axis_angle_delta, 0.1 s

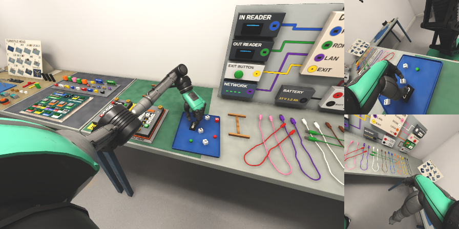R 289 -398 363, -1 1 -100, 94 -34 -1, 96, tips 15 -12 123, 21 106 124, 4 106 125, -13 107 122, -28 104 102. L 540 235 68, -2 -4 -100, 29 96 -5, 14, tips 15 -26 124, 15 -67 125, 6 -43 74, -10 -40 66, -22 -39 59. Base. Camera 97 47 505, 64 43 -64, 54 -84 -3

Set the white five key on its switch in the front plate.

right position: 0.0 0.0 0.0; rotation: 0.94 0.33 0.06 0.1
left position: 1.5 -3.1 -0.9; rotation: -0.06 -0.04 -1.00 6.5; thumb: 0.0 -0.1 0.0; index: 0.0 0.0 0.0; middle: 0.0 0.0 0.0; ring: 0.0 0.0 -0.1; little: 0.0 0.0 -0.1
base: 0.0 0.0 0.0
